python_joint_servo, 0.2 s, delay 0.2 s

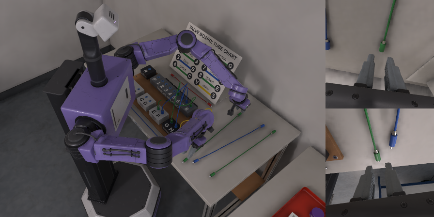R joints 99 2 63 81 77 107 -19, 429 -13 882, -22 -33 -92, 84 -54 0, 23. L joints 105 31 47 71 69 75 -103, 648 327 882, 21 33 -92, -84 54 0, 23. Torso joints 755. Base. Camera 523 -736 2045, -18 63 -76, 97 26 -2
right.servo_j([1.730, 0.039, 1.105, 1.414, 1.336, 1.871, -0.338])
right.gripper.move(0.023)
left.servo_j([1.831, 0.548, 0.818, 1.244, 1.205, 1.302, -1.798])
left.gripper.move(0.023)
torso.move(0.755)
base.move(0.000, 0.000, 0.000)

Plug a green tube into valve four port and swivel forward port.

right.servo_j([1.694, 0.026, 1.094, 1.399, 1.318, 1.837, -0.320])
left.servo_j([1.796, 0.541, 0.816, 1.241, 1.187, 1.274, -1.743])
